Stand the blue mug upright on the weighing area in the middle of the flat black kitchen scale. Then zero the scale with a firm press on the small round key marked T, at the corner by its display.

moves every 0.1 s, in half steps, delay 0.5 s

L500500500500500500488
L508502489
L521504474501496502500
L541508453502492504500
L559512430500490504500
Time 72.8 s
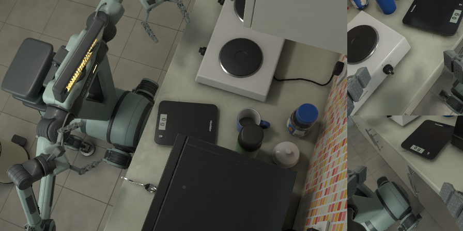C571 R403790323562557554541536416116e350831254 L468791419542568440414509450116e435806519

L567514419500490504500
L570514416500490504500
L570512416500488504500
L570514416502488504500e567488419
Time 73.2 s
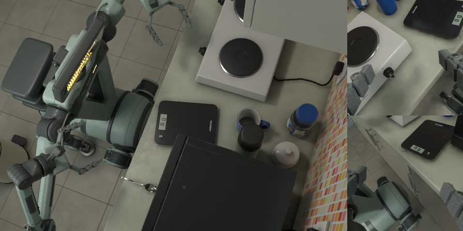C571 R403790323562557554541536416116e350831254 L471791415543569441415508448104e439805517

L571514418502490504500e555484419
L571512418500488504500
L570512416500488504500
L570512416499488503500
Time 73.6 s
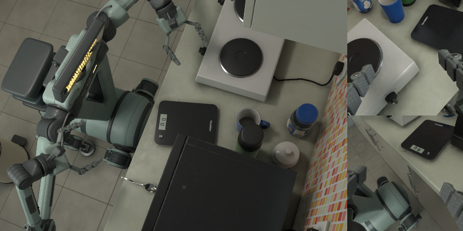C571 R403790323562557554540535416116e350831254 L486794397544571445419505442104e460803501

L568512421499490503500
L563512426499490503500
L551510441499492503500
L534506461500494500500
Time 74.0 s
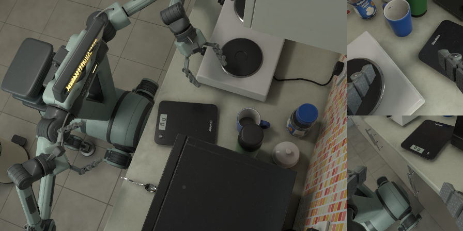C571 R403790323562557554540535416116e350831254 L499797381545574449423503436104e474800482

L520502481
L508500494
hold
hold
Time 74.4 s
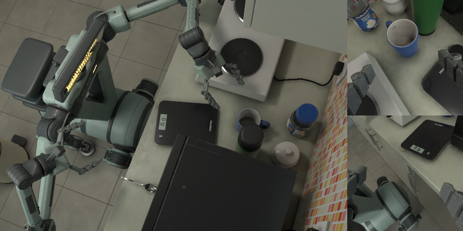C571 R403790323562557554540536416116e350831254 L515800362546576454429500430104e481799464

L506512495
L513526487
L524546477
L530558471
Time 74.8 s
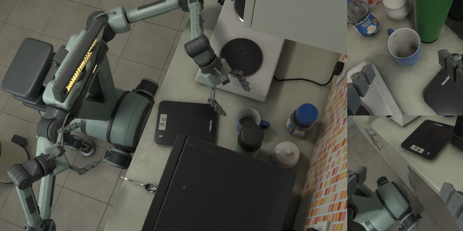C571 R403790323562557554541536416116e350831254 L519801358547576455430500428104e482798458

L531560473
L529554474
L524546477
L520536481500500500460
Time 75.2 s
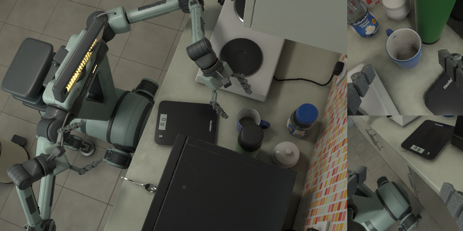C571 R403790323562557554541536416116e350831254 L521805356547576455430500428104e483800457

L515526486500500500460
L512520487500500500460
hold
L502502499
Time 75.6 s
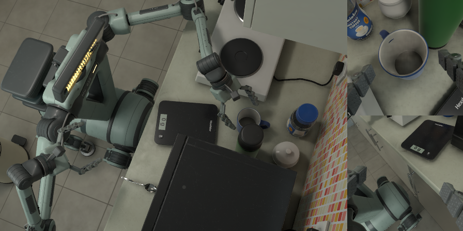C571 R403790323562557554541536416116e350831254 L527818350547576455430500428104e484806454

L500498500500500500460
L500500500500500500460
L500500500500500500490
L500500500500500500490
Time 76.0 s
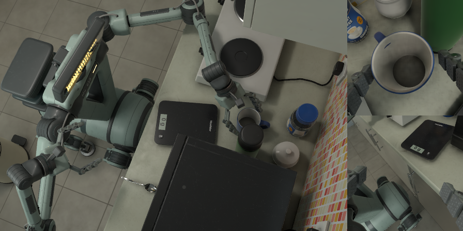C571 R403790323562557554541536416116e350831254 L531823346547576455430500428101e484809451

L500500500500500500490
hold
hold
hold
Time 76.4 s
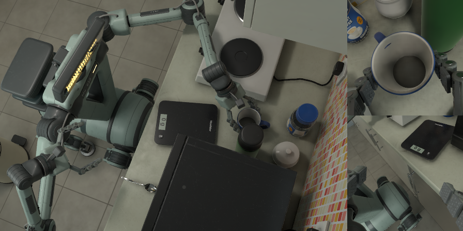C571 R403790323562557554541536416116e350831254 L531823346547576455430500428077e484809451

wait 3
L494484501
L485464501
L466444499497498499500
L445440501499496498500
L423456503500494500500
L408478504500492500500
L402492505500490500500
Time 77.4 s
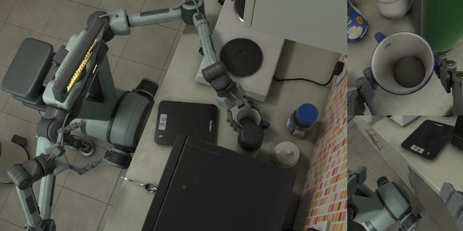C571 R403790323562557554541536416116e350831254 L530822347546576455430500428077e484808450

L401498503501490502500e498476492
L403502502501492502500e498476483
L405506503501494502500
L417510504500494500500
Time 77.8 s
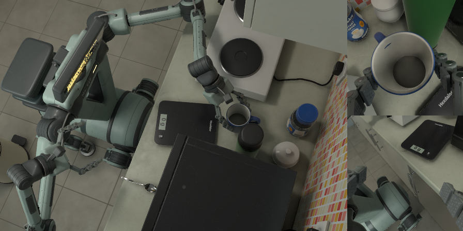C571 R403790323562557554541536416116e350831254 L519811347548576456433500426077e484802450

L432512503500496500500
L451512500501498502500
L469510500
L485506501
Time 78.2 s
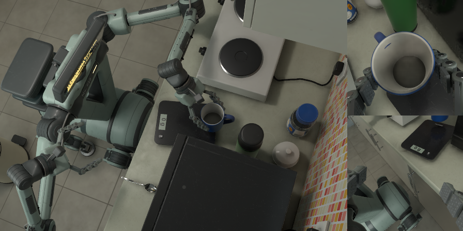C571 R403790323562557554541536416116e350831254 L497811348551576460438500421077e484798448

hold
hold
hold
L498512501
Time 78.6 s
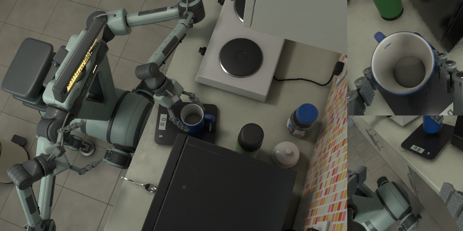C571 R403790323562557554541536416116e350831254 L482813348553576461441500419077e484796444

L498522501
L498522501
L498516501500500500527
L500508500
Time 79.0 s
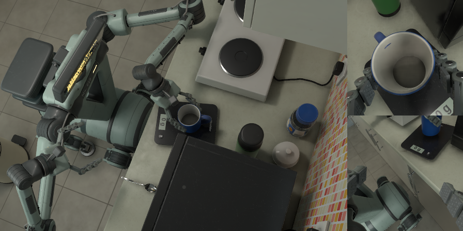C571 R403790323562557554541536416116e350831254 L480814348552576462441500419077e484797443

hold
hold
hold
hold
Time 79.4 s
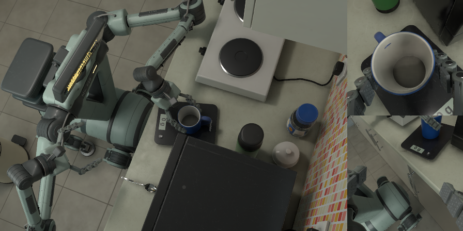C571 R403790323562557554541536416116e350831254 L480818348552576462441500419077e484799444

hold
hold
hold
hold
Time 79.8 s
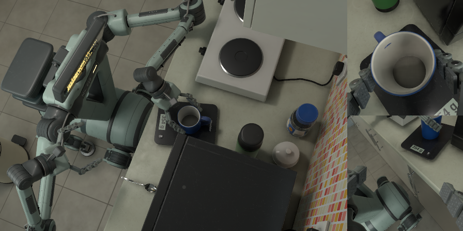C571 R403790323562557554541536416116e350831254 L480819348552576462441500419093e484799444

L486498512
L466494522e496474513
L441490525e490446512
L422492519e486430498
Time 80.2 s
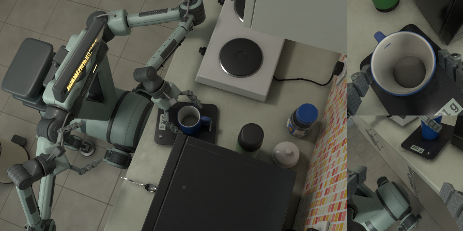C571 R403790323562557554541536416116e350831254 L480819348552576462441500419104e484799444

L421506486501500502500e487442455
L427520449502500504460e489462416
L438528435502500504460e482458411
L449528443501500502460e480466425
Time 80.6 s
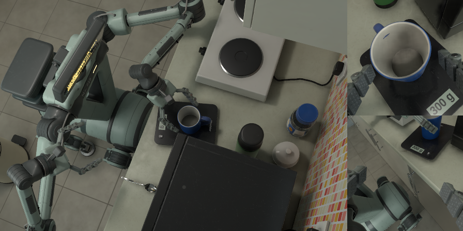C571 R403790323562557554541536416116e350831254 L475818351553576461441500419104e484797445

L467524461e487486448
L482520478
L494512492500502500460
L499504498500500500460
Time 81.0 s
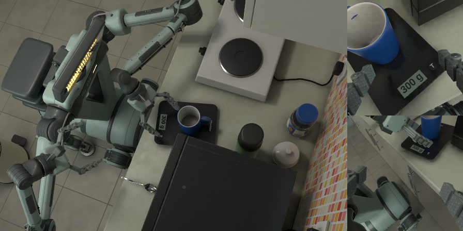C571 R403790323562557554540536416116e350831254 L458820346552576462441500419104e481785436

L500500500500500500460
L500500500500500500460
L500500500500500500460
hold
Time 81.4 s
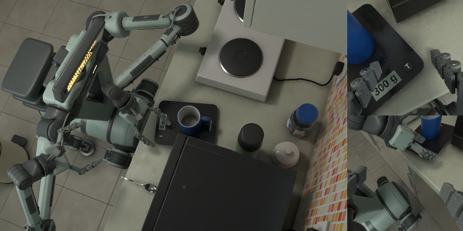C571 R403790323562557554541536416116e350831254 L452825338552577462441500419077e478780424

hold
hold
L500508500
L502516499
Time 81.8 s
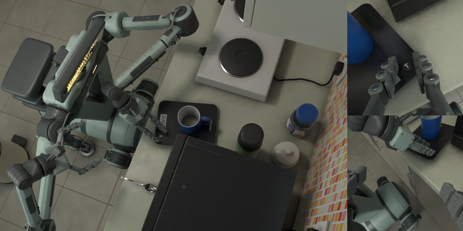C571 R403790323562557554541536416116e350831254 L452825338552577462441500419020e478781423

L502518499
L500516500
L500514500
L500512500
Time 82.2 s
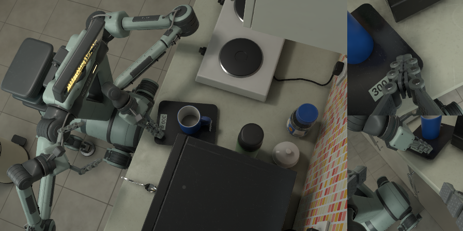C571 R403790323562557554541536416116e350831254 L452825338552577462441500419000e478781423

hold
L500510500
hold
hold
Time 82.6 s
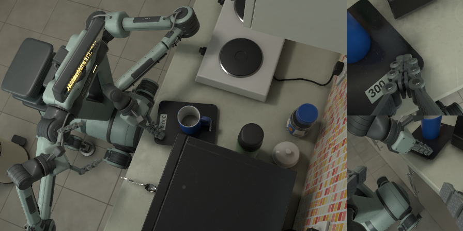C571 R403790323562557554541536416116e350831254 L452829338552576462441500419000e479782423

L500492500
L499472503501502502540
L496438511501506502540
L492414520500512500540
L488414526500514500540
L488426526500514500540
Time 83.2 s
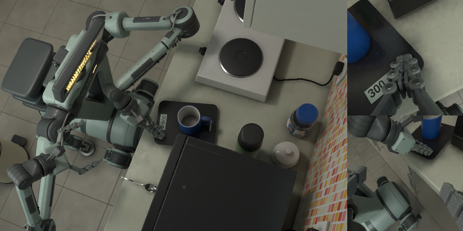C571 R403790323562557554541536416116e350831254 L452829338553576462441500419000e479783423

L492446520500512500540
L495468512500508500540
L498486505500504500540
L500496500500500500540
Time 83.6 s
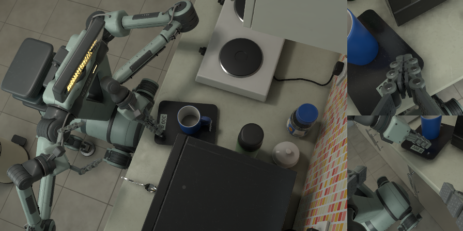C571 R403790323562557554541536416116e350831254 L451817341550577460437500422003e478778427

L500500500500500500540
L500502500500500500540
L500502500500500500530
hold
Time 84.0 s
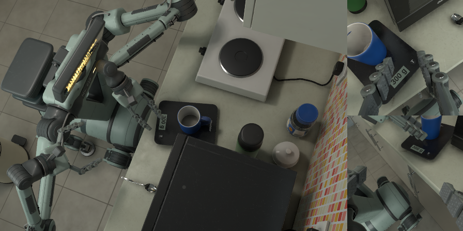C571 R403790323562557554541536416116e350831254 L449805345546577455430500428047e477774434

hold
L500500500
hold
hold
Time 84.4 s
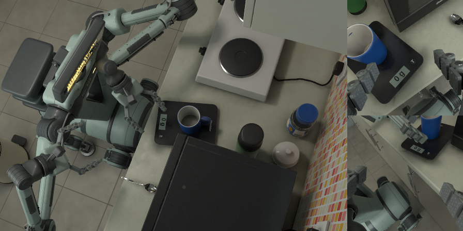C571 R403790323562557554541536416116e350831254 L449804345546577455430500428100e477774434

hold
hold
hold
hold
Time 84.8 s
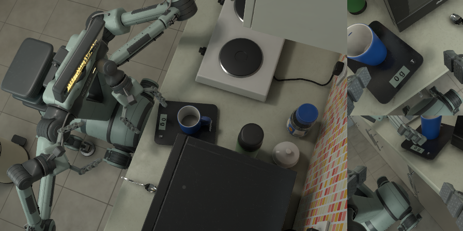C571 R403790323562557554541536416116e350831254 L449804345546577455430500429116e477774434

hold
hold
hold
hold
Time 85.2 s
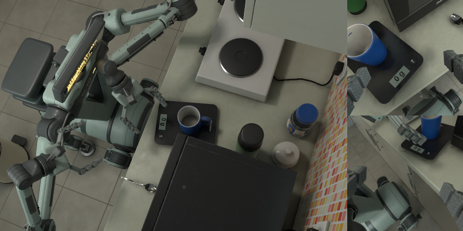C571 R403790323562557554541536416116e350831254 L449804345546577455430500429116e477774434

hold
hold
hold
hold
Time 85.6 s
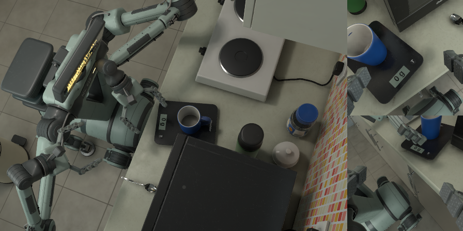C571 R403790323562557554541536416116e350831254 L449804345546577455430500429116e477774434

done
